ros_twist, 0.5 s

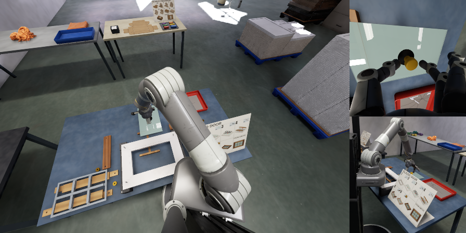R 485 491 864, 24 14 -96, 86 42 27, 48, tips 0 -31 173, 30 106 171, 0 41 179, -30 105 171. Base. Head 11 57. Camera 8 171 1679, 53 10 -84, 19 -98 0

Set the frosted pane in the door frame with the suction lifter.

twist: {linear: {x: 0.015, y: 0.006, z: 0.003}, angular: {x: -0.24, y: 0.45, z: 0.00}}
gripper: {position: 0.056}
thumb: {thumb_x: 0.000, thumb_y: 0.012, thumb_z: 0.002}
index: {index_x: 0.000, index_y: 0.023, index_z: -0.019}
middle: {middle_x: 0.000, middle_y: -0.006, middle_z: -0.001}
ring: {ring_x: 0.000, ring_y: 0.025, ring_z: -0.020}
cmd_vel: {linear: {x: 0.000, y: 0.000}, angular: {z: 0.000}}
head: {pan: 0.00, tilt: 0.00}
